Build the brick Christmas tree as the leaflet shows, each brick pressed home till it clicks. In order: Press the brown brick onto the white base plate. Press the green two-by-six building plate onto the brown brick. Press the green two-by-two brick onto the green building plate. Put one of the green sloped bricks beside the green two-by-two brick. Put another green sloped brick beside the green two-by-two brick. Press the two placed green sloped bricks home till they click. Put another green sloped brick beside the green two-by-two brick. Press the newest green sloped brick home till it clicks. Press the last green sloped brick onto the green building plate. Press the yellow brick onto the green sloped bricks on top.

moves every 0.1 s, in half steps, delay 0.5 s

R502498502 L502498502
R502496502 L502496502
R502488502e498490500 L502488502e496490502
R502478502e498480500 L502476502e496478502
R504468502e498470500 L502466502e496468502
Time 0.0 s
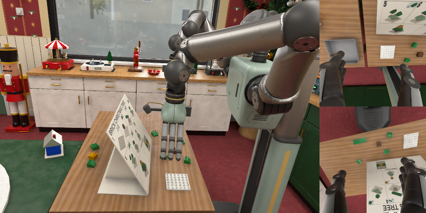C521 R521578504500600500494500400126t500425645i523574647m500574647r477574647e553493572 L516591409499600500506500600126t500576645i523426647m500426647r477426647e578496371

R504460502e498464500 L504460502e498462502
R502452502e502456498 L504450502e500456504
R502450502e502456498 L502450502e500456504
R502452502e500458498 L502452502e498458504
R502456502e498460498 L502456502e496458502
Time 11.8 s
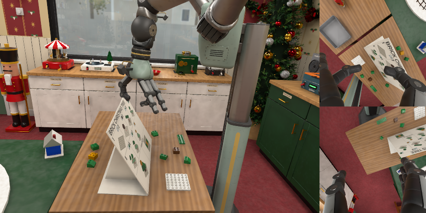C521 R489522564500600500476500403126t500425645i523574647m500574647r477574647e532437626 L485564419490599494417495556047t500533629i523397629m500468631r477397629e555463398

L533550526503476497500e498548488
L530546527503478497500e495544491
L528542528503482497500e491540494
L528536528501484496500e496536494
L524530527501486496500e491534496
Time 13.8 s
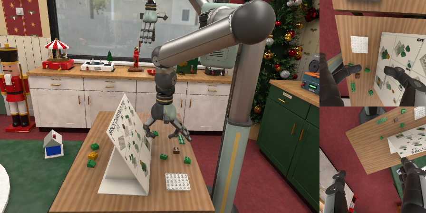C521 R489522564500600500476500403126t500425645i523574647m500574647r477574647e532437626 L509602434500600500400500497047t500533629i523397629m500468631r477397629e557496390

L529578595500498494500
L547578598501498498500
L556572597500498504500e400562557
L564566598499498508500
L566558595498498510500
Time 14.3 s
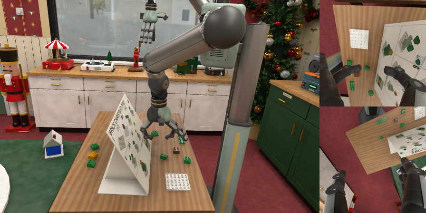C521 R489522564500600500476500403126t500425645i523574647m500574647r477574647e532437626 L506610445507600501400507496047t500533629i523397629m500468631r477397629e537501392

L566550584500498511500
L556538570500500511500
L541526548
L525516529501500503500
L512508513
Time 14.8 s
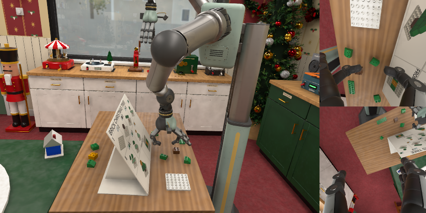C521 R489522564500600500476500403126t500425645i523574647m500574647r477574647e532437626 L518631471507600501400507494047t500533629i523397629m500468631r477397629e507518408

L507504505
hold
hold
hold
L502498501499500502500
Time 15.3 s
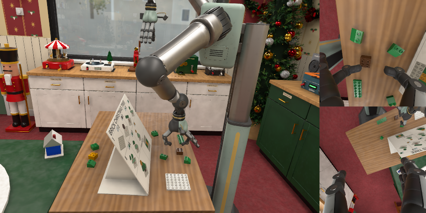C521 R489522565500600500476500403126t500425645i523574647m500574647r477574647e532437626 L530641487500600500400500493047t500533629i523397629m500468631r477397629e497537424

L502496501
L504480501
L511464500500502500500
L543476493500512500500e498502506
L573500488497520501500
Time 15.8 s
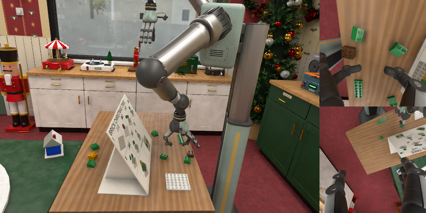C521 R489522564500600500476500403126t500425645i523574647m500574647r477574647e532437626 L531642488501600500400501493047t500533629i523397629m500468631r477397629e498537425

L573520488499518502500
L555532492500512500500e532522485
L527532496500506500500e527516485
L511528500e517510490
L502516501e509502495
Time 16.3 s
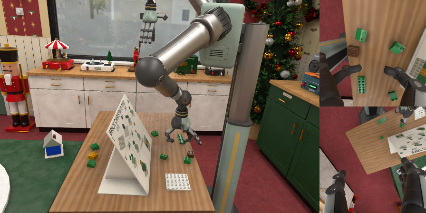C521 R488522565500600500476500403126t500425645i523574647m500574647r477574647e532437626 L535637487500600500400500497047t500533629i523397629m500468631r477397629e497537425

L499506502
L501500503
hold
hold
hold
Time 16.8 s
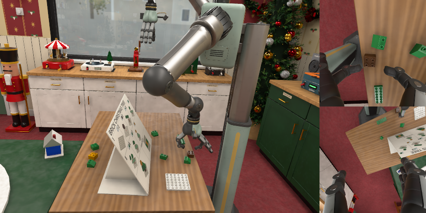C521 R489522564500600500476500403126t500425645i523574647m500574647r477574647e532437626 L546644485499600499400499507047t500533629i523397629m500468631r477397629e503543423

hold
hold
L502500501
L501500498
hold
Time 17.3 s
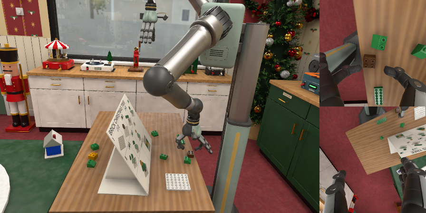C521 R489522564500600500476500403126t500425645i523574647m500574647r477574647e532437626 L546645485499600500400500507047t500533629i523397629m500468631r477397629e504543423

L502500501
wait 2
L512502496
L522506494500502500500e516502482
L517516496e524508484
L507524498
L502522501
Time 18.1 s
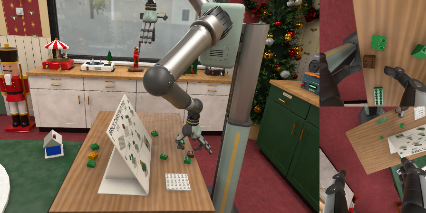C521 R489522564500600500476500403126t500425645i523574647m500574647r477574647e532437626 L546645485500600500400500507047t500533629i523397629m500468631r477397629e504543423

L501516503
L502508501
L502502501
hold
hold
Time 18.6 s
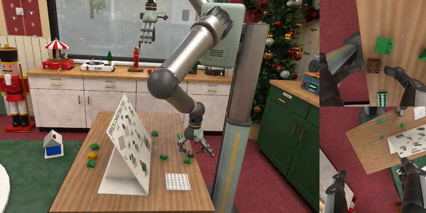C521 R489522564500600500476500403126t500425645i523574647m500574647r477574647e532437626 L549650484500600499400500508047t500533629i523397629m500468631r477397629e507545421

hold
hold
L502500501t500497500m500503500
Lt500494500m500507500
Lt500491500m500510500
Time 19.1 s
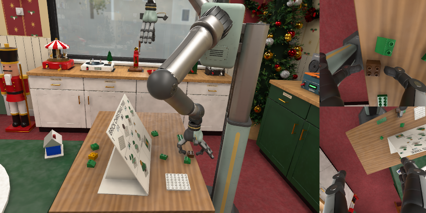C521 R489522564500600500476500403126t500425645i523574647m500574647r477574647e532437626 L549651484500600500400500507047t500533629i523397629m500468631r477397629e507546422

Lt500489500m500511500
Lt500491500m500507500
Lt500497498i500502502m500506497r500502502
Lt500493496i500506505m500514492r500506505
Lt500488492m500523485
L501492498t500486492i500506505r500506505
L498480493t500485492i500506505m500524486r500506505
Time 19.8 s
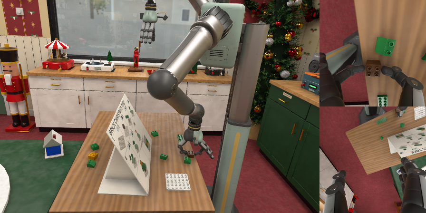C521 R489522565500600500476500403126t500425645i523574647m500574647r477574647e532437626 L549651484500600500400500508031t500526629i523397629m500477631r477397629e507546422

L491466479502498501500t500485493i500506505r500506505e513464462
L481456460i500507505r500507505e533440433
L472454440501498503500e555420416
L464456421501496503500e569402413
L459466408501494503500i500503501r500503502
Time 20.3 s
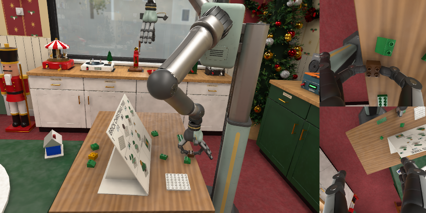C521 R489522565500600500476500403126t500425645i523574647m500574647r477574647e532437626 L549651484500600500400500508026t500523628i523403634m500480629r477403634e507545422

L455482403501494503500
L454498398499492502500i500504502
L459510398500492500500i500506503
L468516401501492498500i500507503
L478522410499494497500
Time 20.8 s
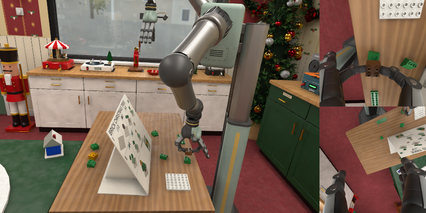C521 R489522564500600500476500403126t500425645i523574647m500574647r477574647e532437626 L542640471499600500400499505025t500523628i523411640m500480630r477411640e518528404

L487526435499496497500i500504502r500499499
L496528466
L500522489r500501500
Lr500503501
L504500501r500504502
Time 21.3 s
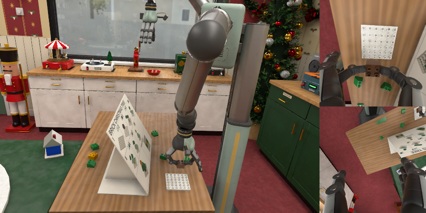C521 R489522565500600500476500403126t500425645i523574647m500574647r477574647e532437626 L531640443499600501400499498025t500523628i523419643m500480630r477413642e533507394

Lr500505502
Lr500505502
hold
Lr500503501
hold
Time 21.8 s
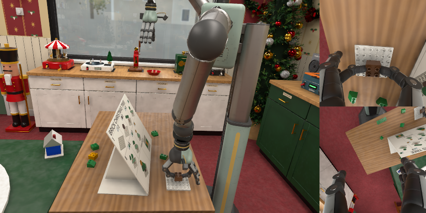C521 R488522564500600500476500403126t500425645i523574647m500574647r477574647e532437626 L528646433500600500400500497025t500523628i523422645m500480630r477415642e532507394

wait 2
L499502502
L499508504
L501510503
L502508501
L502506501
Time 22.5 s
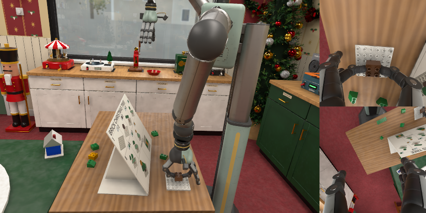C521 R489522564500600500476500403126t500425645i523574647m500574647r477574647e532437626 L529646433500600500400500497025t500523628i523422645m500480630r477422645e532507394

L502506501
L502508501
L502510501
L502516501
L502522501
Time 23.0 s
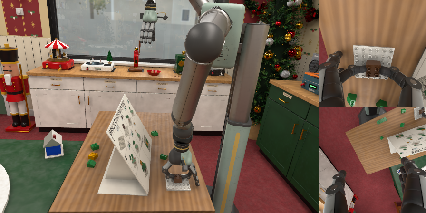C521 R488522564500600500476500403126t500425645i523574647m500574647r477574647e532437626 L528648433500600500400500497025t500523628i523422645m500480630r477422645e531509394

L502526501
L502526501
hold
L502522501500500500500
hold
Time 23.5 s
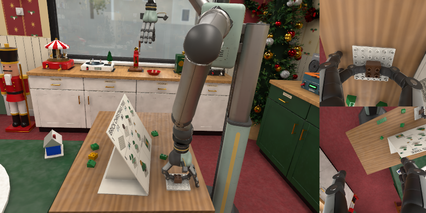C521 R489522565500600500476500403126t500425645i523574647m500574647r477574647e532437626 L528650433500600500400500496026t500523627i523422645m500479628r477422645e530510395

hold
L504506501
L504494501
L502488501
L502486501
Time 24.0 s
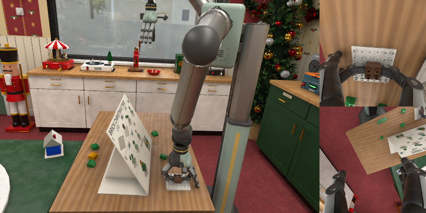C521 R489522565500600500476500403126t500425645i523574647m500574647r477574647e532437626 L528651434501600500400501496026t500523626i523421645m500479627r477422644e529512395

L503488503
hold
hold
hold
hold
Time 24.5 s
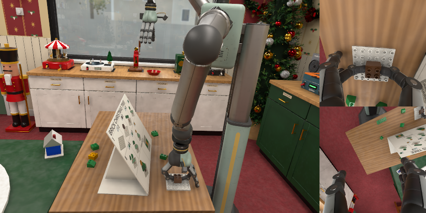C521 R488522564500600500476500403126t500425645i523574647m500574647r477574647e532437626 L528649433501600500400501496025t500523628i523422645m500480629r477422645e530510395

hold
hold
hold
hold
L504500501
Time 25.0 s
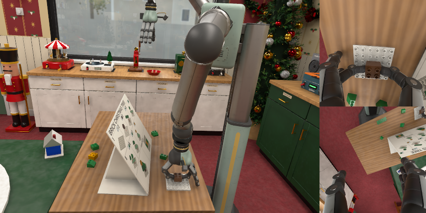C521 R489522565500600500476500403126t500425645i523574647m500574647r477574647e532437626 L528648434500600500400500496025t500523628i523422645m500480629r477422645e531509395

L504502501
L504504501
L504504501
L504504501
L502506501
L501508503
L501512503
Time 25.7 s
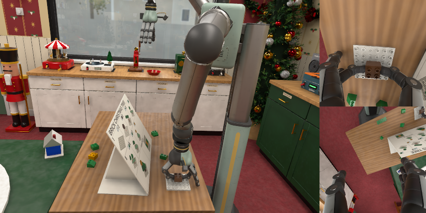C521 R489522564500600500476500403126t500425645i523574647m500574647r477574647e532437626 L528649434500600500400500496025t500523628i523422645m500480629r477422645e531510395

L501516503
L502522501
L502526501
L502530501
L502530501499500502500
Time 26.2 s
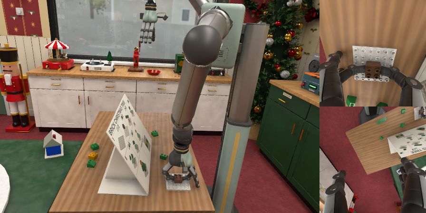C521 R489522565500600500476500403126t500425645i523574647m500574647r477574647e532437626 L529650434500600500400500496025t500523628i523422645m500479629r477422645e530511395

Lm500525490r500501501
hold
hold
L504510501
L504494501
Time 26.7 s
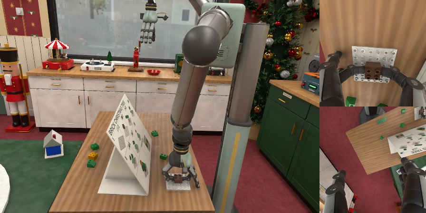C521 R489522565500600500476500403126t500425645i523574647m500574647r477574647e532437626 L528651434501600500400501496027t500523625i523421645m500479627r477421644e529512395

L502488501
L501486503
Lm500525485
hold
L502498501
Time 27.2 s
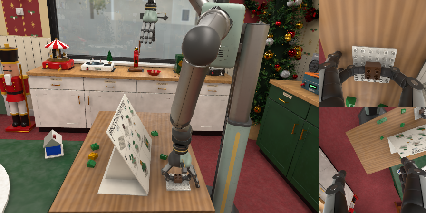C521 R489522565500600500476500403126t500425645i523574647m500574647r477574647e532437626 L529651434501600500400501496026t500523626i523421645m500479628r477422645e529512395

hold
hold
hold
hold
hold
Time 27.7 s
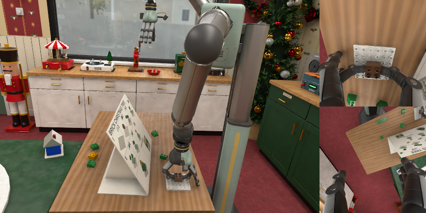C521 R489522565500600500476500403126t500425645i523574647m500574647r477574647e532437626 L529649434500600500400500496025t500523628i523422645m500480630r477422645e531510395

hold
hold
hold
hold
L501500503
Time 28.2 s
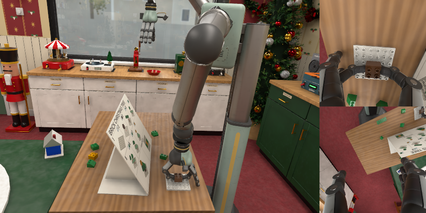C521 R489522564500600500476500403126t500425645i523574647m500574647r477574647e532437626 L529649434500600500400500496025t500523628i523422645m500480630r477422645e531510395

L501502503
L502502501
L502504501
L502506501
L501508503
L501510503
L502514501
L502520501
